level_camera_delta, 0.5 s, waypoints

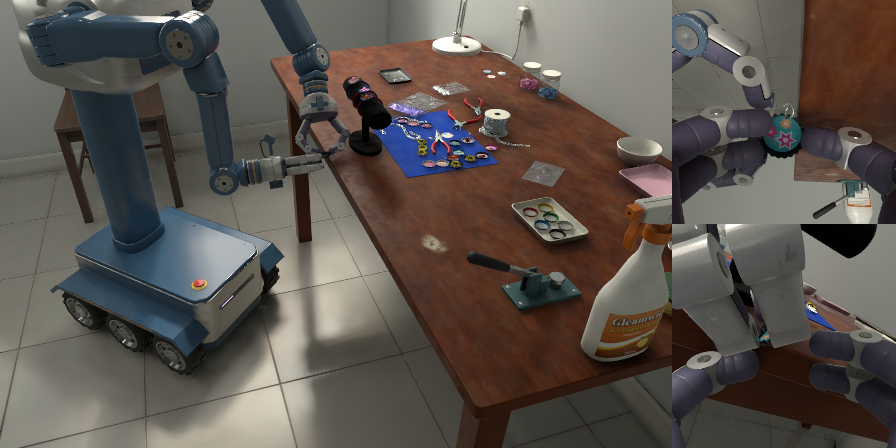R -45 659 1179, 99 -7 15, 9 -50 -86, 30, tips 0 -24 130, 12 23 131, -12 23 131. L -38 650 1194, 13 75 -65, 98 0 20, 20, tips 0 19 130, 12 -15 129, -12 -20 131. Camera 1411, -1 58 81, 100 2 0

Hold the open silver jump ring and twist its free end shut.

R501499501t500500500i500501500m500501500 L501500501490500500485t500496498i500500500m500506497
